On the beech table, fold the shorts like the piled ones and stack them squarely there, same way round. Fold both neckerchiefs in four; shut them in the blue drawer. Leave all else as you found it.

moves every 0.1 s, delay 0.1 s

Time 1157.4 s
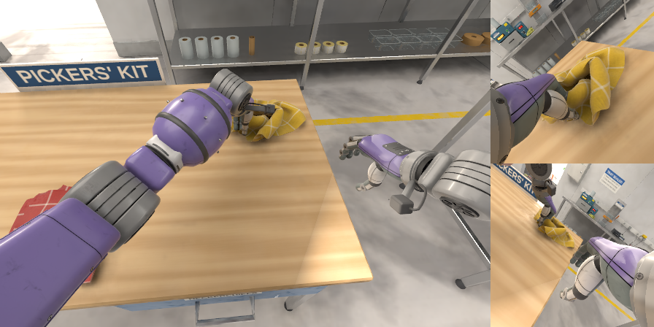C553 R561602324492597525474474593060t515510624i521584625m504584625r487585621e622557235 L501617373500600500486500401000t514461626i522449626m504451625r487452622e457570286 E495552

Lt506453475i496526486m502513493
Lm502511494
L500500500t507455475
hold
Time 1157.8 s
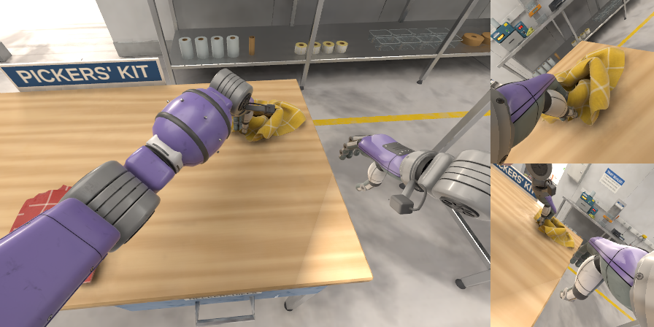C553 R561602324492597525474474593060t515510624i521584625m504584625r487585621e622557235 L501617373500600500486500401000t513457625i522449626m504454625r487453622e457570286 E495552

hold
Lm501512493
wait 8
L500497498501501500500
L499493495503502500500
L498489491504502499500
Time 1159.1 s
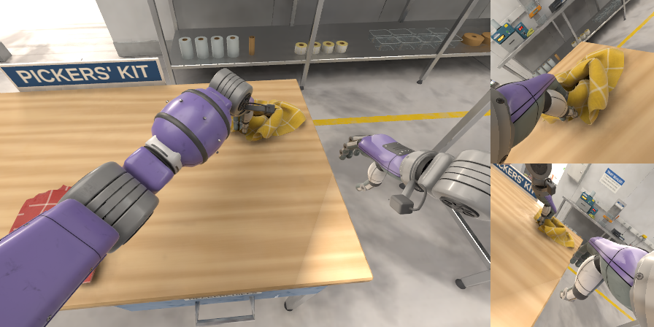C553 R561602324492597525474474593060t515510624i521584625m504584625r487585621e622557235 L501616372500600501486501401000t514457625i522449626m504453625r487453622e456570286 E495552

L496487487505503499500
L496484486506504499500
L495484486506504499500
L494484487506504498500
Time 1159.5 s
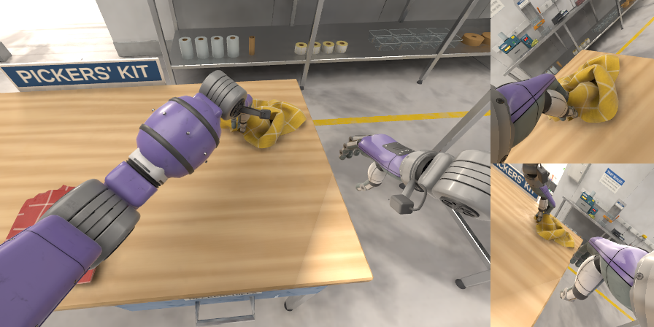C553 R561602324492597525474474593060t515510624i521584625m504584625r487585621e623557235 L500610368502600509481509402000t514457625i522449626m504453625r487453622e449575282 E495552

L492484487506505498500
L492485487506505499500
L491485487506504499500
L491486488505504498500
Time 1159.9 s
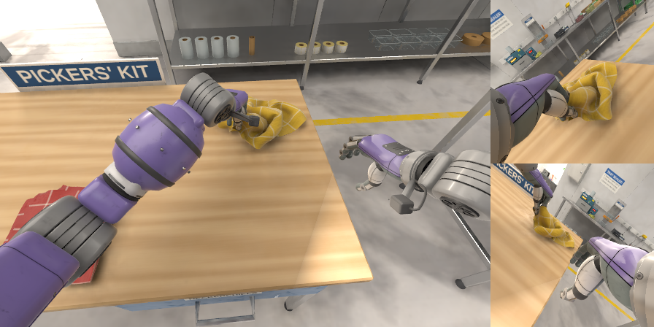C553 R561602324492597525474474593060t515510624i521584625m504584625r487585621e623557235 L497604362504598518475519405000t514457625i522449626m504453625r487453622e440579277 E495552

L490486488505505498500
L490487488506504498500
L490488489505504498500
L492492492504503499500
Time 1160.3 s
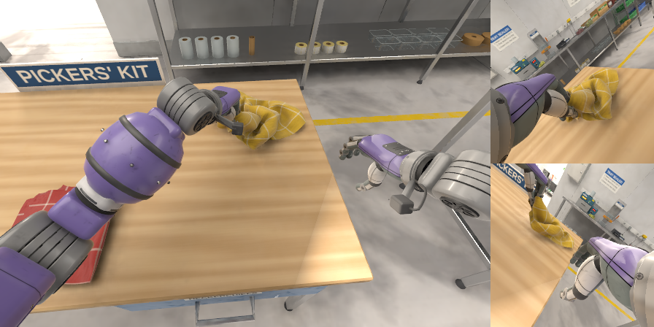C553 R561602324492597525474474593060t515510624i521584625m504584625r487585621e623557235 L493598357509596526470527409000t514457625i522449626m504453625r487453622e432581272 E495552

L493494495503502499500
hold
L499499499500501500500
hold
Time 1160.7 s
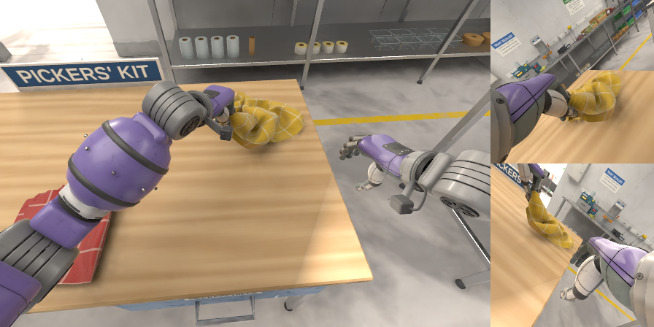C553 R561602324492597525474474593060t515510624i521584625m504584625r487585621e623557235 L491596356510595529468531410000t514457625i522449626m504453625r487453622e427582270 E495552

hold
L498496497501501499500
L495492494502501499500e489497497
L491488491503502499500
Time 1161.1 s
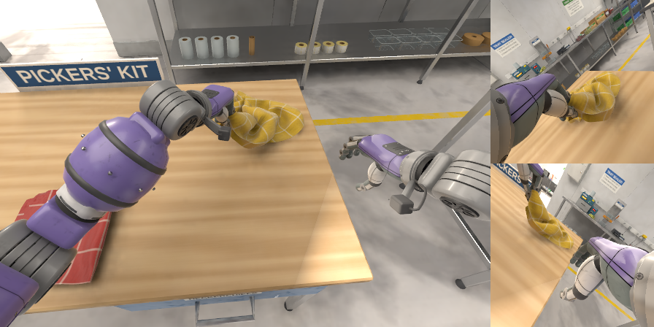C553 R561602324492597525474474593060t515510624i521584625m504584625r487585621e622557235 L490595355511595530467532411000t514457625i522449626m504453625r487453622e427582269 E495552

L489484489503503499500
L486480487504504498500
L484478485504504498500
L483477485504504498500
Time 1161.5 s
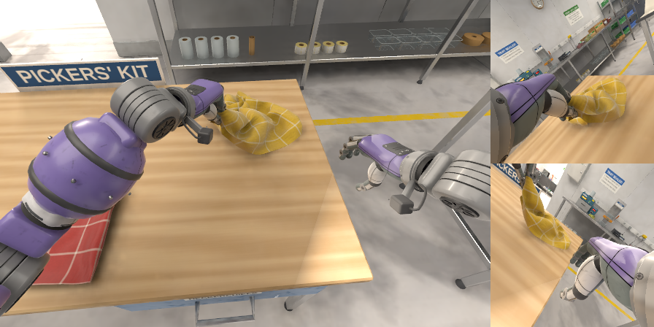C553 R561602324492597525474474593060t515510624i521584625m504584625r487585621e622557235 L485587350514593534464537414000t514456625i522449626m504453625r487453622e419580266 E495552

L483476485505505498500
L483476486505505497500
L482476486505504497500
L482476487505504497500
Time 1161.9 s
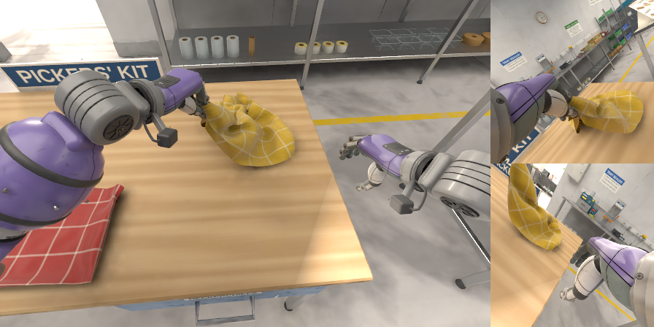C553 R561602324492597525474474593060t515510624i521584625m504584625r487585621e623557235 L478577344520590540460544420000t514456625i522449626m504453625r487453622e409577261 E495552

L482477487505505498500
L482476488505505497500
L482476489505505497500
L482476489505505497500
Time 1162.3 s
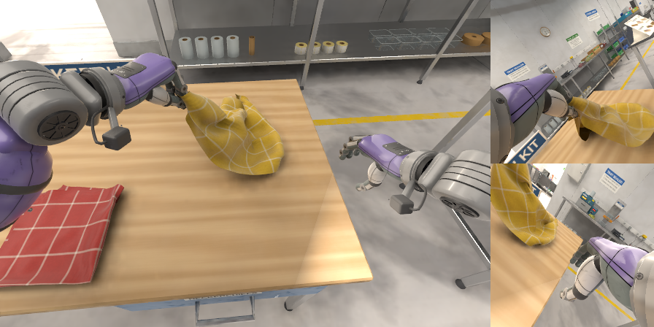C553 R561602324492597525474474593060t515510624i521584625m504584625r487585621e623557235 L471567339526585545457552426000t514456625i522449626m504453625r487453622e399572254 E495552

L481476489505505496500
L483478491504505496500
L485481492504504497500
L489485494503503498500
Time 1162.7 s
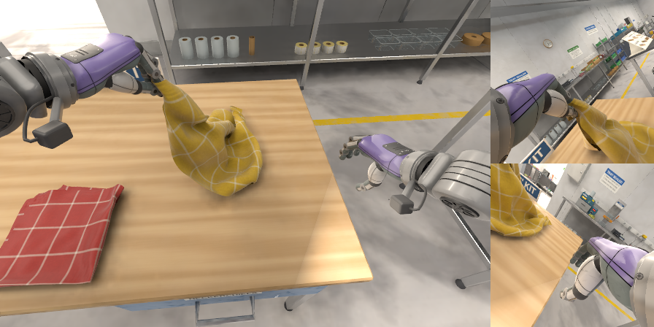C553 R561602324492597525474474593060t515510624i521584625m504584625r487585621e623557235 L464557335533581548455559433000t514456625i522449626m504453625r487453622e391564247 E495552

L492490496502502499500
L495494498
hold
hold
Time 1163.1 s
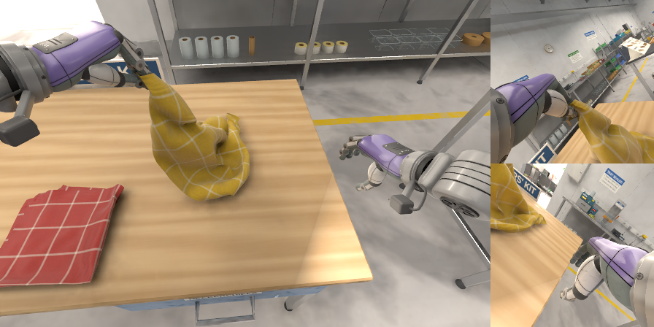C553 R561602324492597525474474593060t515510624i521584625m504584625r487585621e623557235 L461553333535579550454561436000t514456625i522449626m504453625r487453622e387560243 E495552

hold
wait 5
L501495501501501499500
L503490501502500498500
L505484502503500498500
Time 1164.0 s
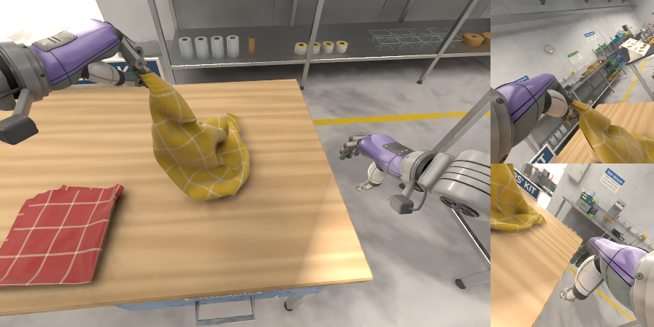C553 R561602324492597525474474593060t515510624i521584625m504584625r487585621e623557235 L461552334536578550454562436000t514456625i522449626m504453625r487453622e387560244 E495552

L506480502504499498500
L507475502504499497500
L507471502505499496500
L507468503506499496500
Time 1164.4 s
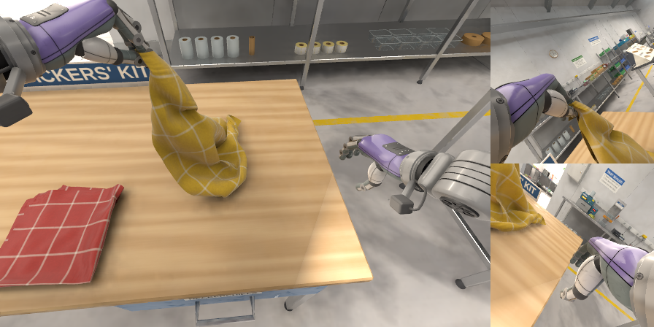C553 R561602324492597525474474593060t515510624i521584625m504584625r487585621e622557235 L464543334538574555457567439000t514456625i522449626m504453625r487453622e389560247 E495552

L507468503506499496500
L508468502505499496500
L507469502505499496500
L507468502506499497500
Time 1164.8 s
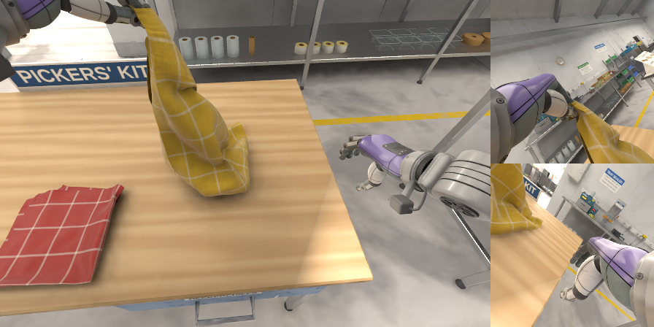C553 R561602324492597525474474593060t515510624i521584625m504584625r487585621e622557235 L467529336542567561462574444000t514456625i522449626m504453625r487453622e391560254 E495552

L506468502506499497500
L506469502505499496500
L505469503505498496500
L505468503505498497500
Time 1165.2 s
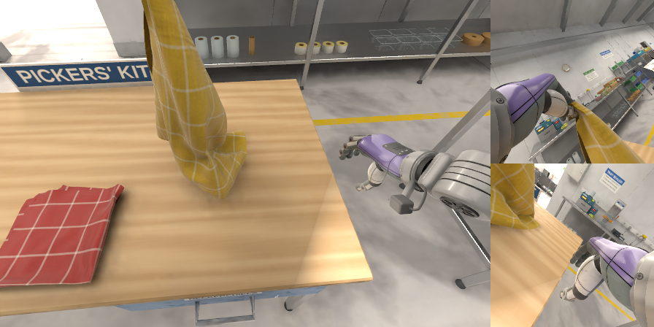C553 R561602324492597525474474593060t515510624i521584625m504584625r487585621e622557235 L470515337544560567467580449000t514456625i522449626m504453625r487453622e395558261 E495552

L505469502505498497500
L505468502506499496500
L504469502506499497500
L504471502505499497500
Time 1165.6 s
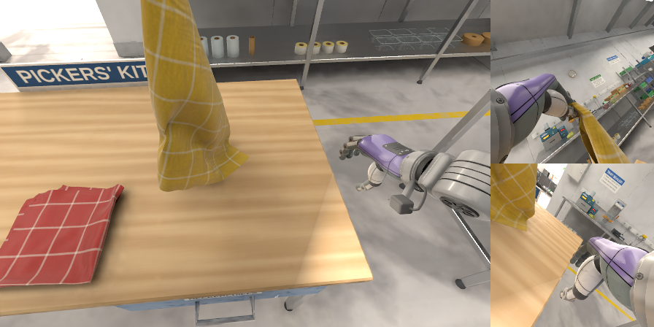C553 R561602324492597525474474593060t515510624i521584625m504584625r487585621e622557235 L472503338545554571471584454000t514456625i522449626m504453625r487453622e399554269 E495552

L503476502504499497500
L502483502503499498500
L501487501502499499500
L501493500
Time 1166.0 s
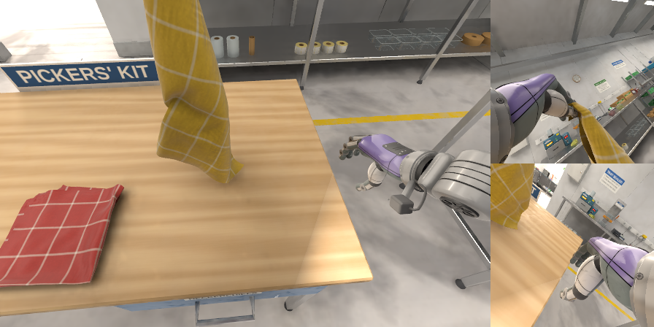C553 R561602324492597525474474593060t515510624i521584625m504584625r487585621e622557235 L473492339545548575475588459000t514456625i522449626m504453625r487453622e402550274 E495552

hold
L500500500
hold
hold
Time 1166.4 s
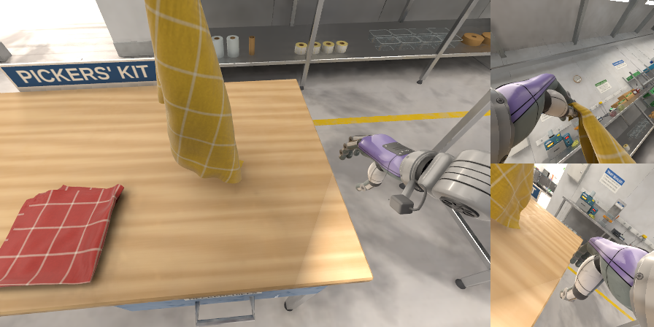C553 R561602324492597525474474593060t515510624i521584625m504584625r487585621e623557235 L473491339545547576476588459000t514456625i522449626m504453625r487453622e403549275 E495552

hold
hold
hold
hold
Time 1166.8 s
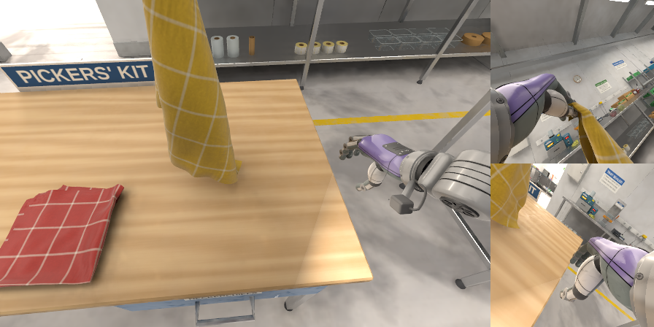C553 R561602324492597525474474593060t515510624i521584625m504584625r487585621e622557235 L473491339545547576476588459000t514456625i522449626m504453625r487453622e403549275 E495552

hold
hold
hold
hold
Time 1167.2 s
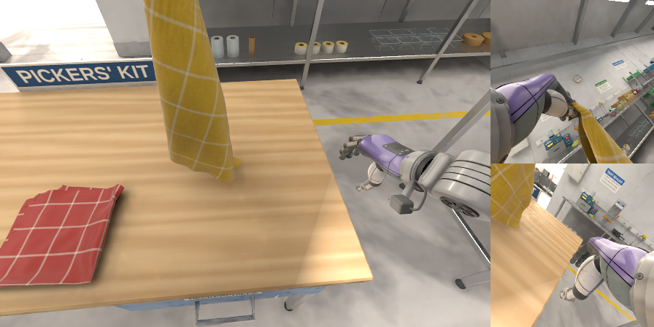C553 R561602324492597525474474593060t515510624i521584625m504584625r487585621e622557235 L473491339545547576476588459000t514456625i522449626m504453625r487453622e403549275 E495552

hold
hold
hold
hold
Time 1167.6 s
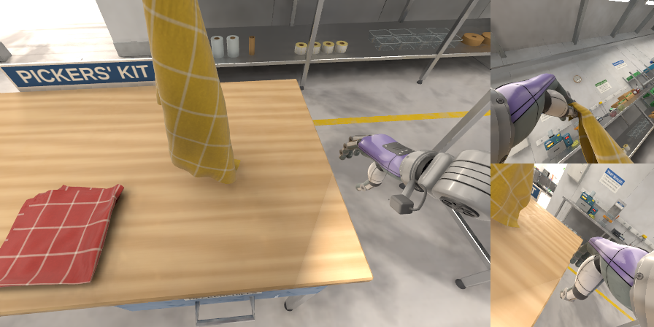C553 R561602324492597525474474593060t515510624i521584625m504584625r487585621e622557235 L473491339545547576476588459000t514456625i522449626m504453625r487453622e403549275 E495552

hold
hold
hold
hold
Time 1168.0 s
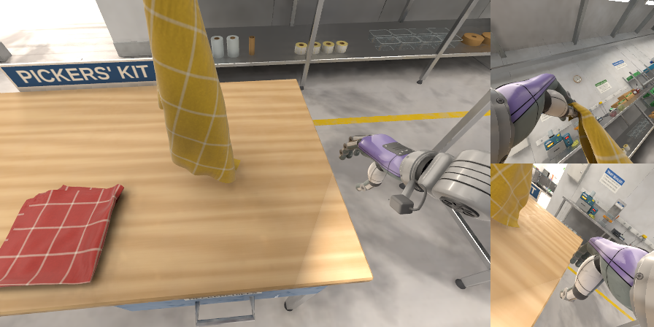C553 R561602324492597525474474593060t515510624i521584625m504584625r487585621e622557235 L473491339545547576476588459000t514456625i522449626m504453625r487453622e403549275 E495552

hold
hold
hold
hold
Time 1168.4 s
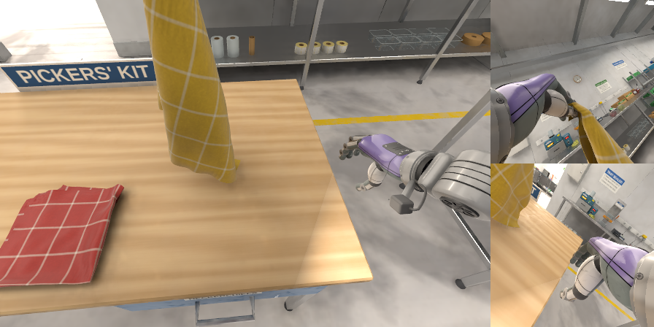C553 R561602324492597525474474593060t515510624i521584625m504584625r487585621e622557235 L473491339545547576476588459000t514456625i522449626m504453625r487453622e403549275 E495552

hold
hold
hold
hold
